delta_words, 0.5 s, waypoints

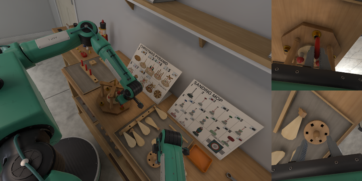R 212 688 176, 2 100 -4, -6 -4 -100, 50. L 9 667 478, -23 94 25, -75 -1 -66, 13. Base. Camera 773, 11 74 66, 99 -14 0

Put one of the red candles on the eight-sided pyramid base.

R right 0 L right 2 down 10 away 4 tipaway 0 close 13 B500500500
